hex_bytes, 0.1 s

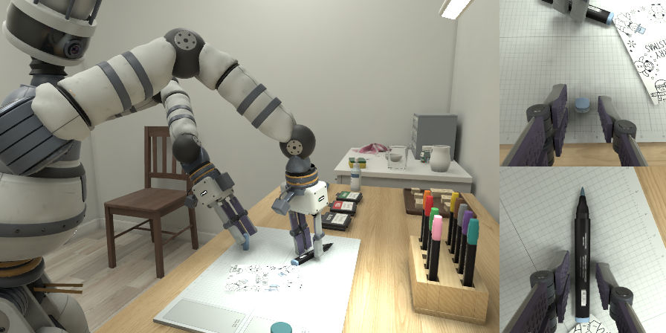R 124 305 686, 15 98 14, 68 0 -73, 27. L -23 294 738, 54 81 -22, -38 0 -93, 32. Camera 339, 0 19 98, 100 2 0

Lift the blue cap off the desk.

8077FD812800800800C5D7F580480A800800800BCA
